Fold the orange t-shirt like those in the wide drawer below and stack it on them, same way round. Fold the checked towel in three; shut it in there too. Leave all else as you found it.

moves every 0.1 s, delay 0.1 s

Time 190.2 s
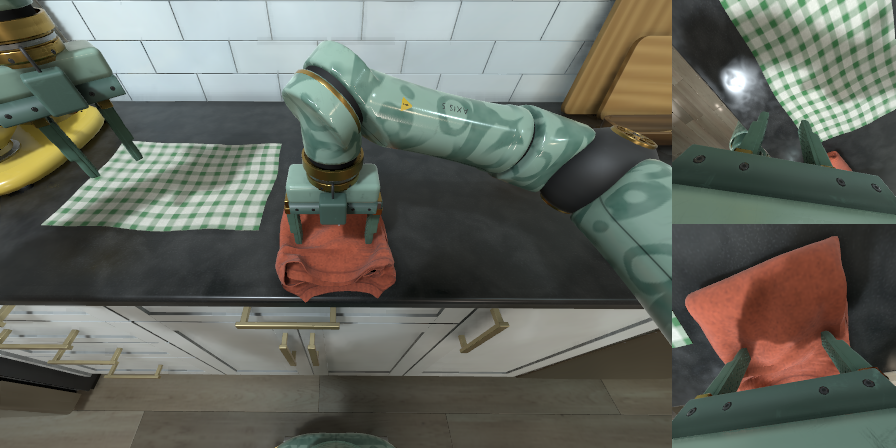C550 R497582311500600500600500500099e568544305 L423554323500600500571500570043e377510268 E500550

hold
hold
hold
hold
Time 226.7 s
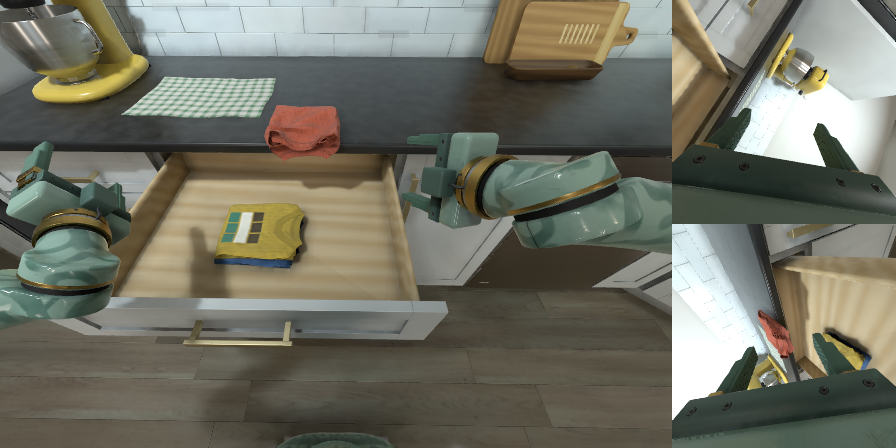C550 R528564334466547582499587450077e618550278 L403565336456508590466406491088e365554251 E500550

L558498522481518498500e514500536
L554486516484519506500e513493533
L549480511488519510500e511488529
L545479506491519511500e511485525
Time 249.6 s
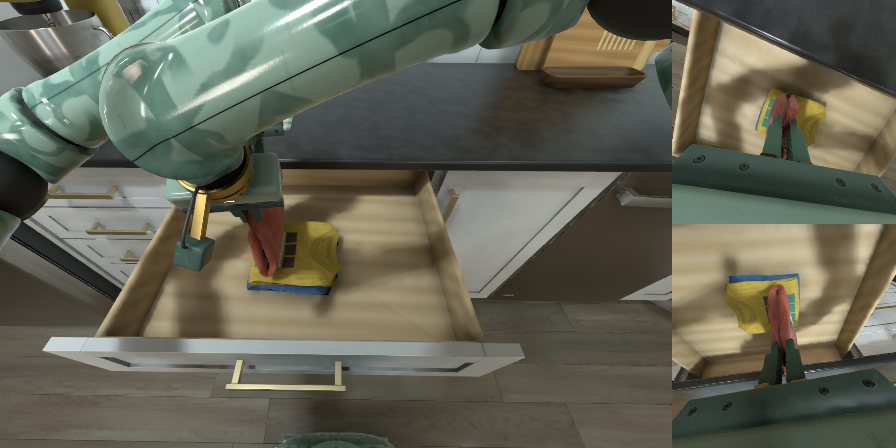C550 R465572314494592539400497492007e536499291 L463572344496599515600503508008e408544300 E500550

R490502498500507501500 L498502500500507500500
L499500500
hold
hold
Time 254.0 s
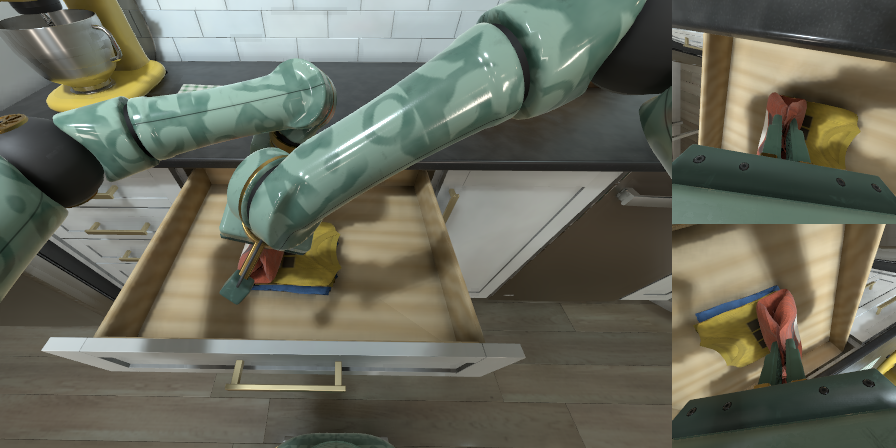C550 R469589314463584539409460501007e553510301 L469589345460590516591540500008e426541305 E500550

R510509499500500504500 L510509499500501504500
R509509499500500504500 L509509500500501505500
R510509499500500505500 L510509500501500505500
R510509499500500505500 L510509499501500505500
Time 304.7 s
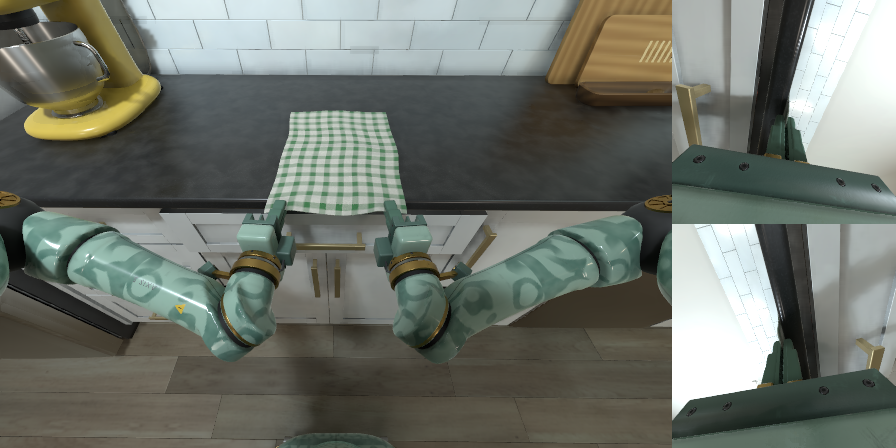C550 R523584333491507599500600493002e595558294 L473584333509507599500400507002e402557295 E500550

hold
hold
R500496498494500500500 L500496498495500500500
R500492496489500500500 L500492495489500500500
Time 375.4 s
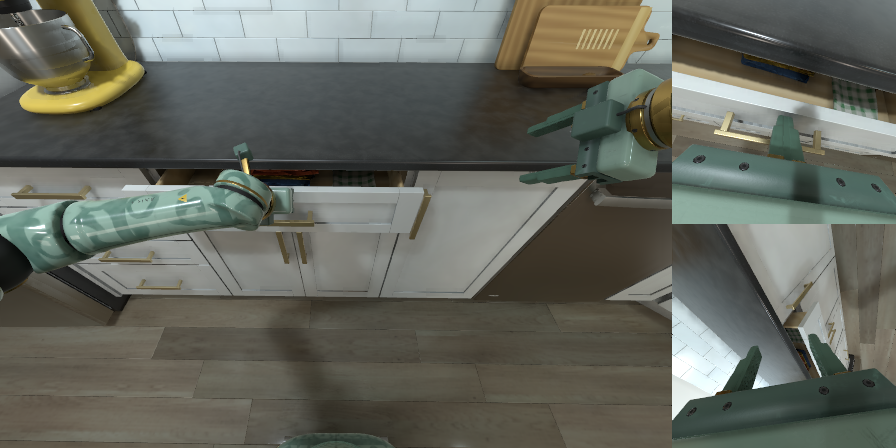C550 R574558334477575561478558421067e634532248 L464602357500568573600500500000e397562290 E500550

L500500514
L500500512501500500500
L500500512
L500500512501500499500
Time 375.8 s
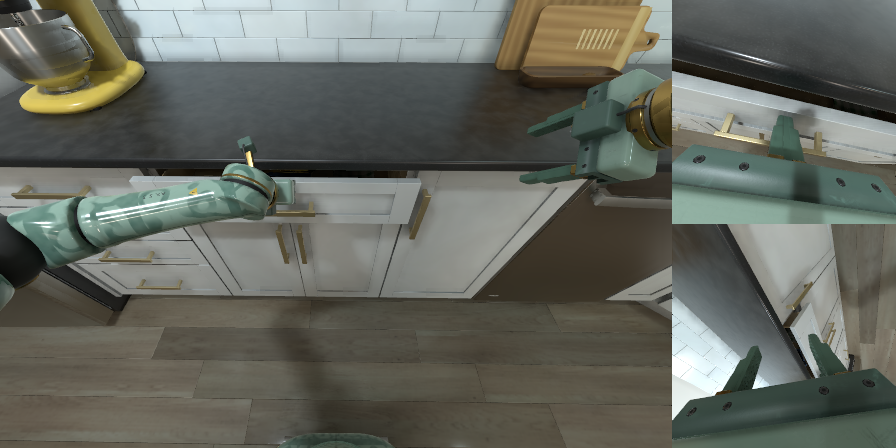C550 R574558334477575561478558421067e634532248 L464603364500566575600500500000e399562291 E500550

L500499513502500500500
L500499513502500500500
L500499512
L500499510
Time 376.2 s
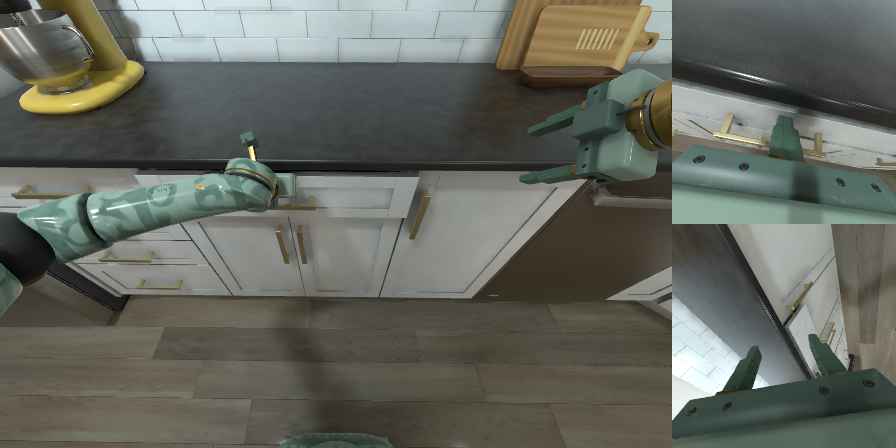C550 R574559334477575561478558421067e634532248 L464603369500564576600500499000e401562292 E500550

L500499509
L500499508
L500500506
L500500503
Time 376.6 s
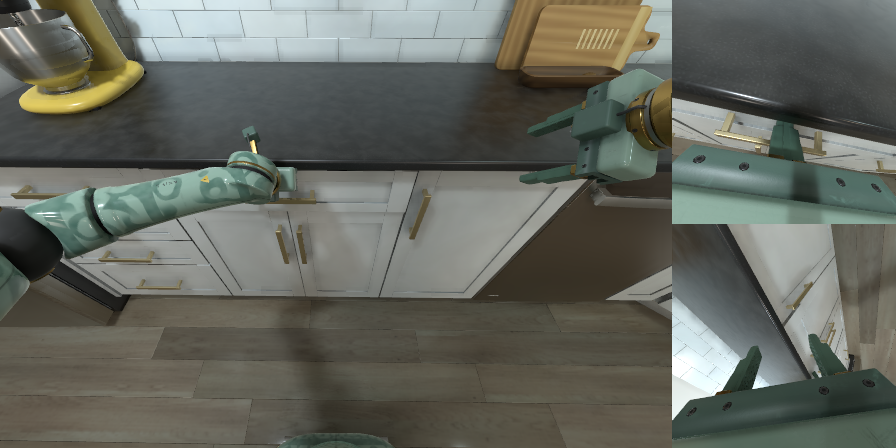C550 R574559334477575561478558421067e634532248 L464602373500564577600500500000e402561293 E500550

hold
hold
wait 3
L500499501
L500499503
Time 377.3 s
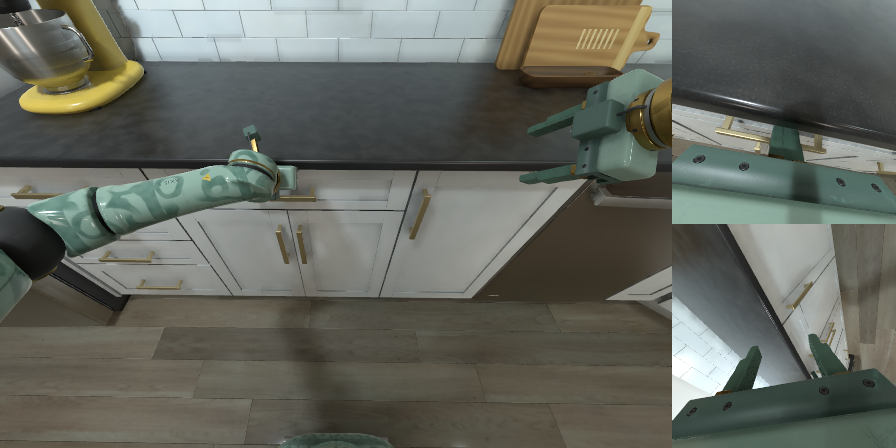C550 R574559334476575561478558421067e634532248 L464603374500564577600500500000e403561294 E500550

L501499504
L500500503
L499500502
hold
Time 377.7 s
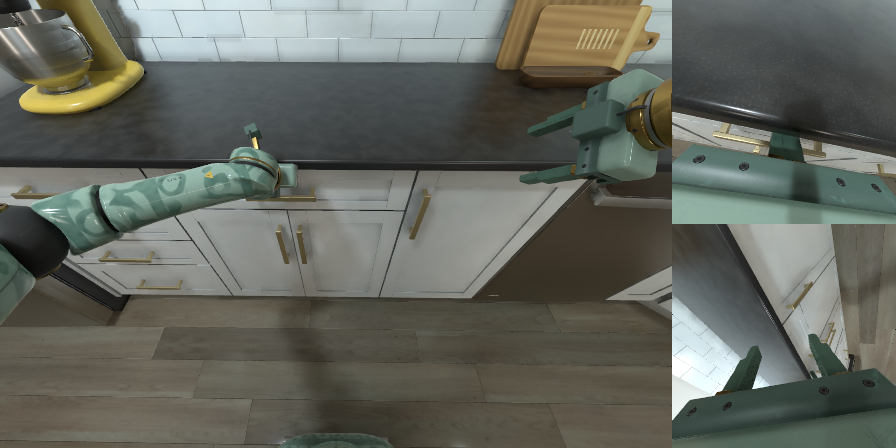C550 R574559334476575561478558421067e634532248 L464603376501564576600500499000e403561294 E500550

hold
L499495492
L498490484
L498489480
L498490480
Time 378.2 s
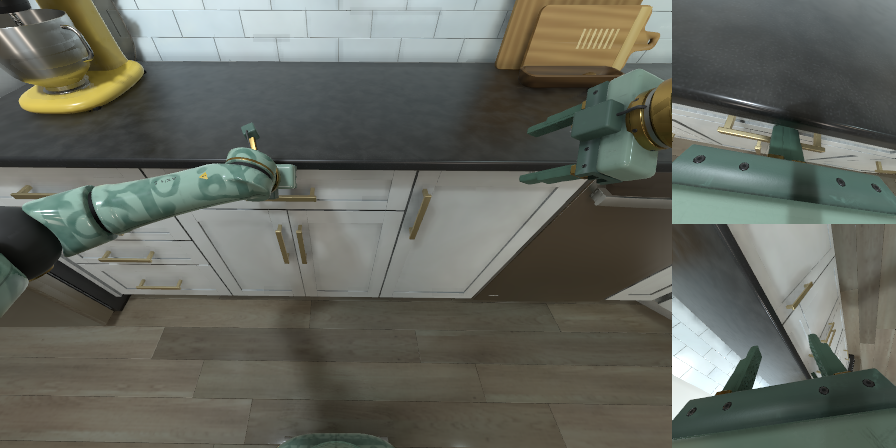C550 R574559334476575561478558421067e634532248 L463600371501564577600500499000e400560292 E500550

L498490481
R500499500500500500509 L497489481500500500522
R500499499 L491485480498500500500
R500499499500500500513 L484480480497500500540
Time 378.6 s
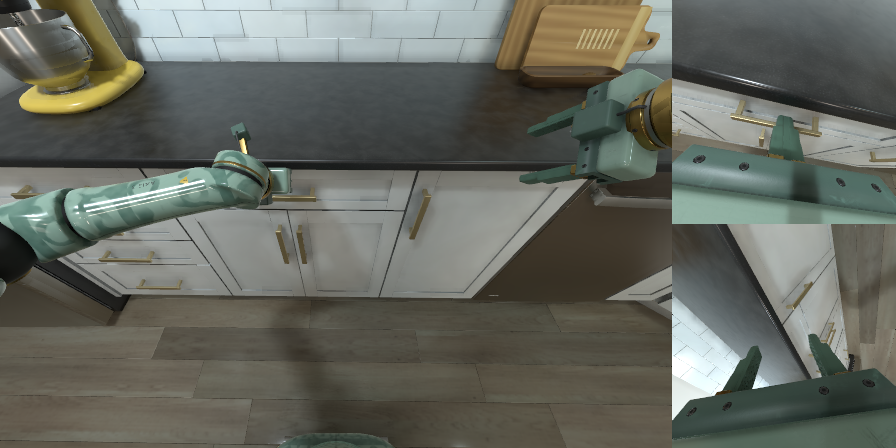C550 R574558335476575561478557421076e634532248 L462595362501564576600500499015e395558290 E500550

L481478480496500500522
R500500499500500500509 L481478480496500500526
L481478479496500500500
R500499500500500500504 L480478480496499500511
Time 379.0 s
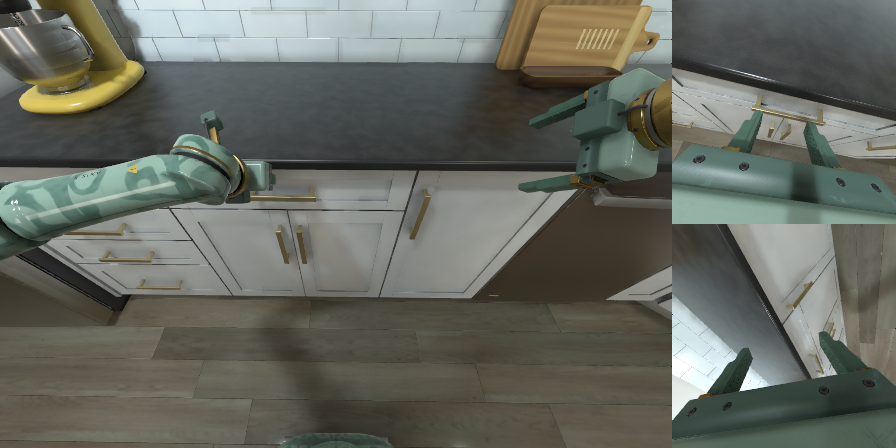C550 R574559334476575561478557421093e634532248 L454586353501568573600500499066e386552284 E500550

L478480484496500501500
R500499500500500500504 L476483488496500500511
R500500499 L474484490497500500500
R500500499500500500505 L474484491497500500511
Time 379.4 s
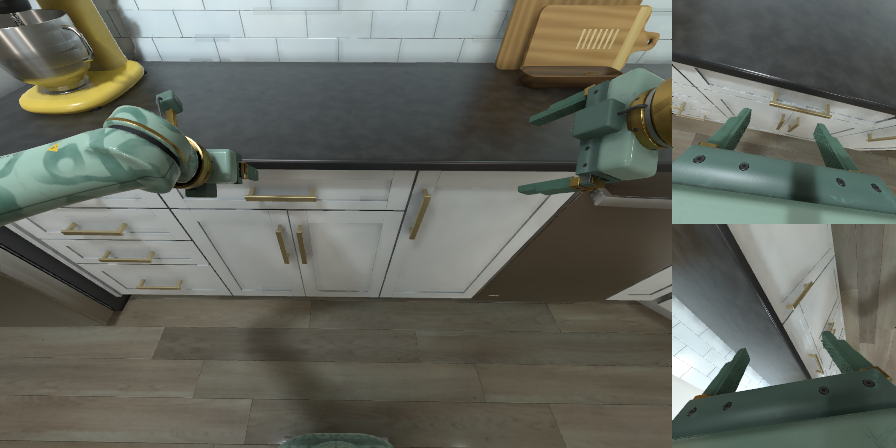C550 R574558335476575561478557421101e634532248 L444578347501572569600500499088e378546277 E500550

L475483491497500500500
R500499500500500500504 L475484490497500500511
L474484490497500500500
L476486491
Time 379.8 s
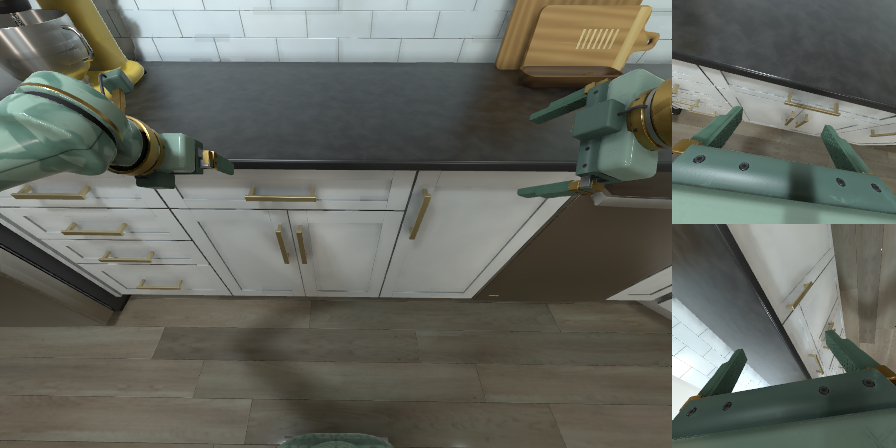C550 R574558335476575561478557421110e634532248 L433571342501575566600500499110e371541268 E500550

R500500499 L486491494499500500500
R500500499 L496497498
L500499500
hold
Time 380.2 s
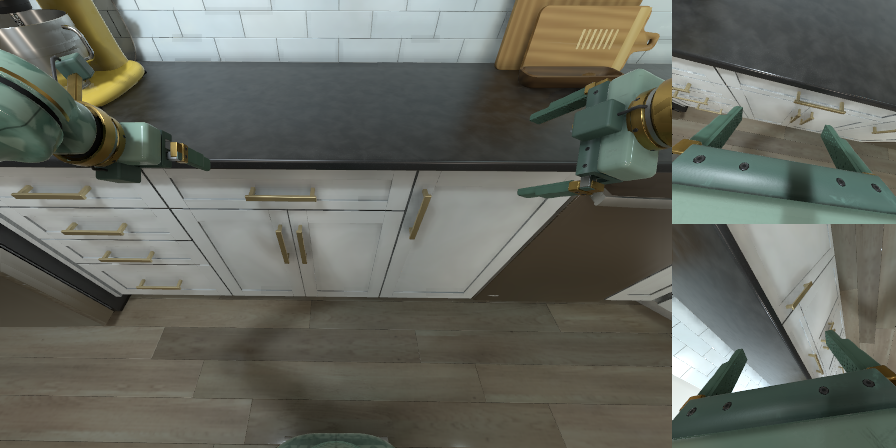C550 R574559334476575561478557421110e634532248 L427568341501576565600499499110e369540264 E500550

hold
hold
hold
hold
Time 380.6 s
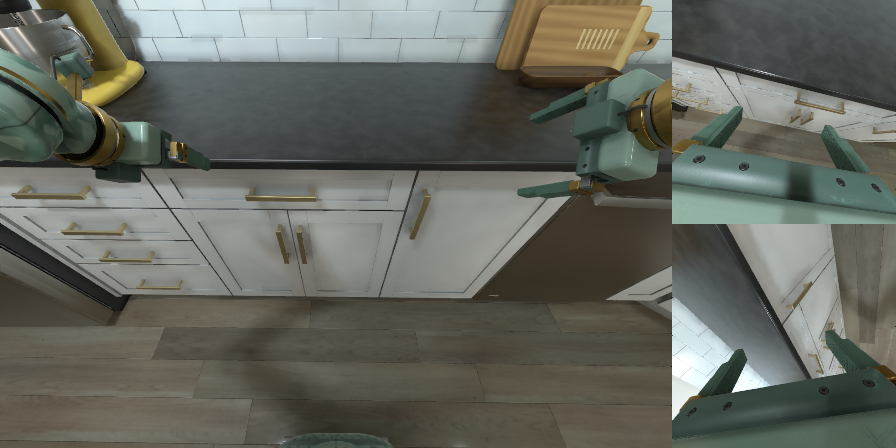C550 R574559334476575561478557421110e634532248 L427568341501576565600500499110e369540264 E500550

hold
hold
hold
hold
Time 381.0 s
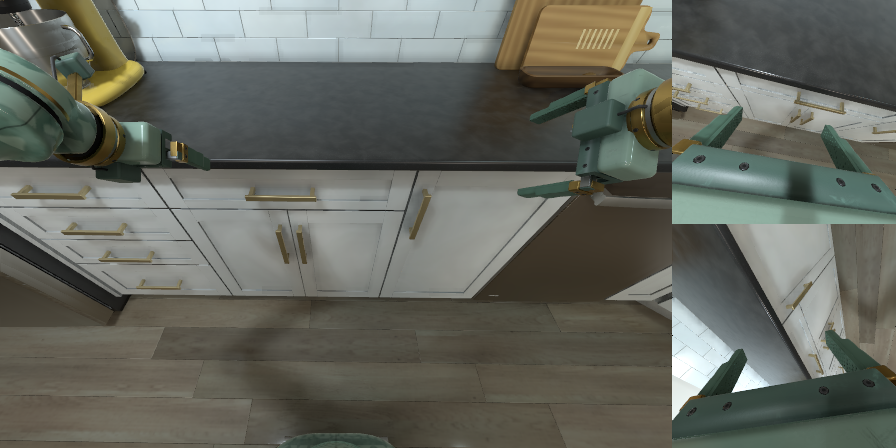C550 R574558334476575561478557421110e634532248 L428568341501576565600500499110e369540264 E500550

done
